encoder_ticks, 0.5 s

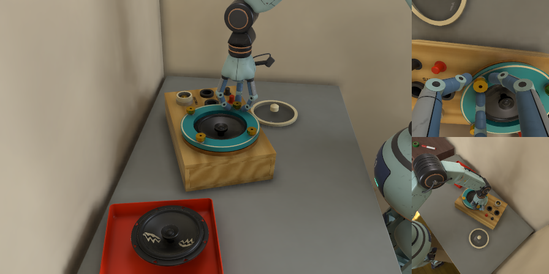R joints 2 30 101 0 45 -97, 503 -20 133, 0 0 -100, -8 100 0, 34, tips 0 -25 146, 22 12 146, -22 13 147. Torso joints 318. Base. Camera 318 918 688, 23 -78 -58, -96 -28 1
2073,2388,3200,2050,2555,944,34,0,-25,146,22,12,146,-22,13,147,318,0,0,2048

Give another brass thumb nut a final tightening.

2073,2389,3200,2050,2554,947,25,0,-21,146,18,10,146,-17,10,147,318,0,0,2048
